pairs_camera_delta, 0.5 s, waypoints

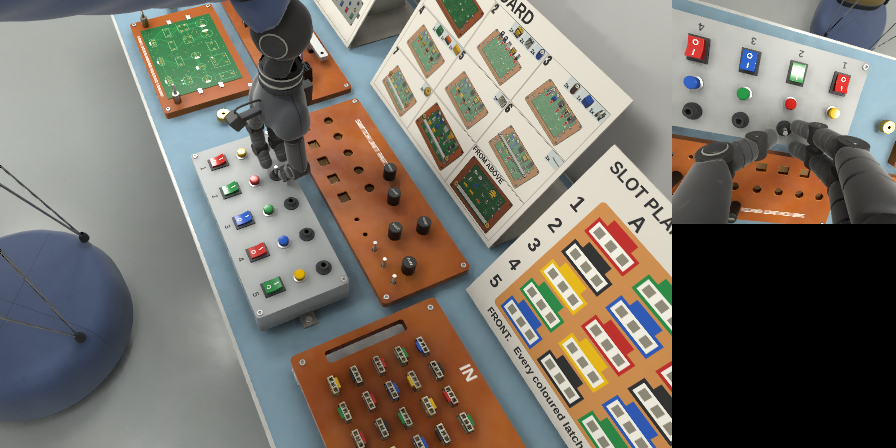R -91 -99 913, -9 53 84, -55 -73 40, 13, tips 0 -19 176, 15 17 178, -15 17 178. Base. Camera 779, 1 -56 -83

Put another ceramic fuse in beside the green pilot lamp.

position x=+24 y=+3 z=-31 rotation rx=+0.1 ry=-2.2 rz=-3.3 grip=-1 thumb thumb_x=+0 thumb_y=+0 thumb_z=+0 index index_x=+0 index_y=+0 index_z=+0 middle middle_x=+0 middle_y=+0 middle_z=+0 | base forward=+0 left=+0 turn_left=+0.0
